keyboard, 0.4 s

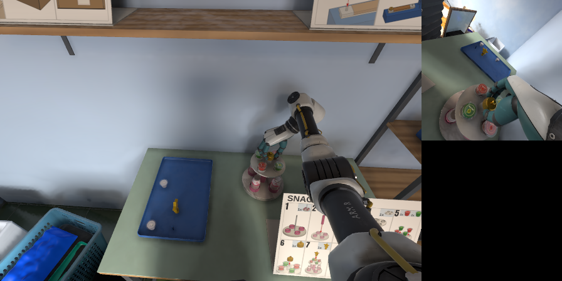R 242 604 547, 0 100 0, -100 0 -8, 28, tips 15 25 125, 24 66 126, 6 70 126, -10 40 66, -22 39 60. Base. Head -20 43. Camera 802, 0 69 72, 100 0 0

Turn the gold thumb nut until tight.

> e7 x18 thumb 0 8 -2 index -1 -1 -2 middle 0 -3 -1 ring 0 0 -3 little 1 1 -4
